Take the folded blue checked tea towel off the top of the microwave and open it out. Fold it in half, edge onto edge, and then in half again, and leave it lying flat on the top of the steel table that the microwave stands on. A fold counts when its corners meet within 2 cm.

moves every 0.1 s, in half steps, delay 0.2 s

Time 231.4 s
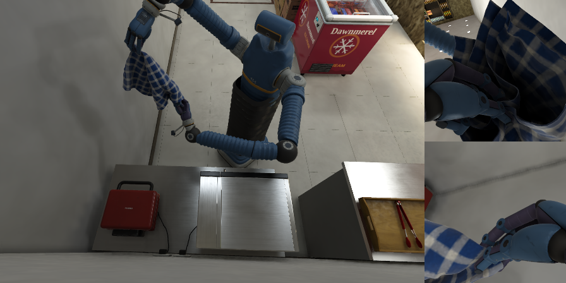C561 R422636432452588504463484408000t515528644i525543643m505544644r490542638e460648562 L446694422448416518491485402000t515464644i523450641m502456641r490465558e590724361

R499496490499500499500 L516488496490480495500
R500498492497500497500 L516488496490480495500
R502498490499500496500 L516490496492480497500
R500496492 L517490498493480495500
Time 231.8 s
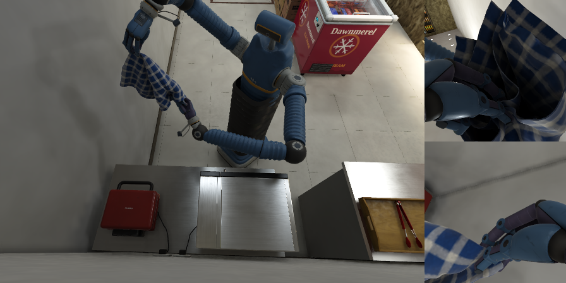C561 R421635429453588503463484409000t515528644i525543643m505544644r490542638e460648559 L449692420443419515503480402000t515464644i523450641m502456641r490465558e600722359

R499496490499500499500 L516488496492480494500
R500496492497500497500 L514488498490480495500
R499496493 L514488498490480495500
R498496491499502499500 L516490499492480494500
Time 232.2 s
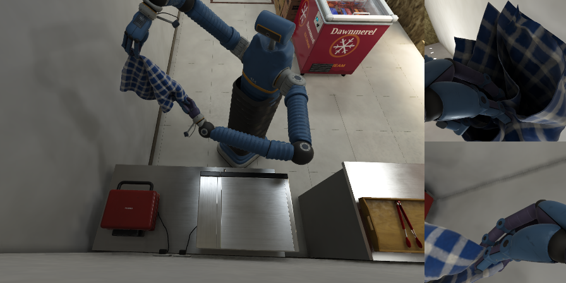C561 R422636425456590502463484409000t515528644i525543643m505544644r490542638e461648555 L452690418438422510519473406000t515464644i523450641m502456641r490465558e608721358

R499498490497502497500 L514488498493480495500
R500498492 L514490498492480497500
R499496493499500499500 L514488498492480497500e519512497
R498496491500500497500m501488493 L514490498492480494500
